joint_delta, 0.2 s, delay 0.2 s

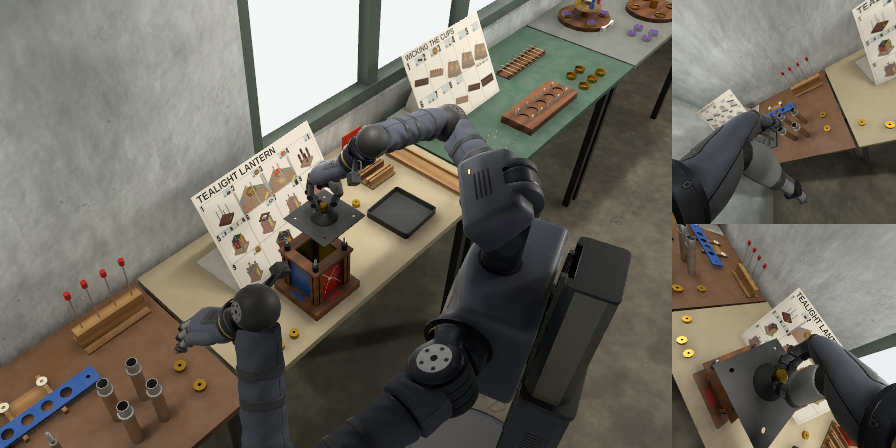R joints 93 49 -69 123 72 -90 58, 488 -142 274, 1 0 -100, 97 23 1, 12, tips 15 33 124, 24 62 126, 5 57 124, -10 42 56, -22 42 51. L joints 67 63 -18 119 76 -113 38, 443 344 347, 0 0 -100, -100 0 0, 96, tips 15 12 123, 21 -106 124, 4 -106 125, -13 -107 122, -28 -104 102. Torso joints 607. Base. Camera -26 826 1287, 32 -64 -70, -90 -45 0

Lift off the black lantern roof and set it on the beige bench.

R421703535571523598388488t503525490i497483493m500490495r500500500l501500500 L498502502501501501499500 B500500500
